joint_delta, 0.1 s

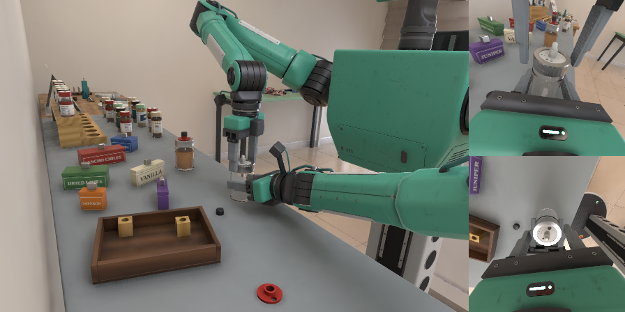R joints 127 42 -126 132 -76 67 149, 416 -178 97, 1 0 -100, -94 -34 -1, 70. L joints 85 18 -115 119 -35 -24 -67, 416 -180 46, 14 -97 -22, -99 -15 0, 58. Torso joints 594. Base. Camera 857 414 355, -55 -78 -31, -82 56 3

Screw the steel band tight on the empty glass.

R523506522493539526484500 L500500500500500500500494 B500500500
